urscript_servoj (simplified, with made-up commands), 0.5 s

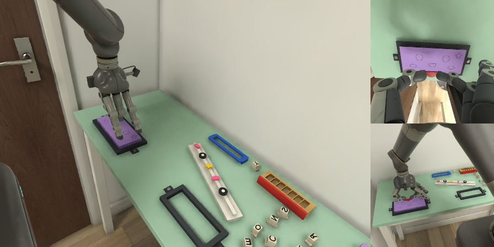R joints -61 31 -25 107 4 54 103, 455 344 74, 0 0 -100, -1 -100 0, 20, tips 0 -24 158, 30 113 166, 0 19 161, -30 111 168. Torso joints 699. Camera 206 -307 509, 55 62 -56, 78 -62 7
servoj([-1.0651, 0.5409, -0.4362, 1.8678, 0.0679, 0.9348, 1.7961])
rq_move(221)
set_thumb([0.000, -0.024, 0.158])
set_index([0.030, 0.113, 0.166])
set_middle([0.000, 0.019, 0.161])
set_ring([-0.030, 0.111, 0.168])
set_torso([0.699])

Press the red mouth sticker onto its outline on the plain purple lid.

servoj([-1.0553, 0.5855, -0.4229, 1.8797, 0.1114, 0.8713, 1.8103])
rq_move(246)
set_thumb([0.000, -0.023, 0.157])
set_index([0.030, 0.114, 0.166])
set_middle([0.000, 0.016, 0.159])
set_ring([-0.030, 0.111, 0.167])
